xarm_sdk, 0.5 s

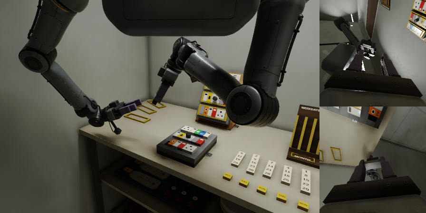R 242 76 239, 0 45 -89, -100 -1 -1, 44. L 277 179 188, -12 -92 38, 99 -13 0, 52. Base. Camera -560 -12 500, 93 10 -35, 10 -99 -1
right.set_servo_cartesian([242.4, 76.1, 239.4, -179.5, 27.0, -89.3])
right.set_gripper_position(395)
left.set_servo_cartesian([277.1, 179.2, 187.7, -0.7, 67.4, -98.2])
left.set_gripper_position(466)
base.move(0.0, 0.0, 0.0)

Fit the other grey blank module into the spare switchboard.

right.set_servo_cartesian([231.2, 60.3, 191.1, -179.5, 16.4, -33.0])
right.set_gripper_position(306)
left.set_servo_cartesian([327.7, 294.4, 172.7, -177.3, 69.4, -243.8])
base.move(-0.1, -0.1, 0.0)
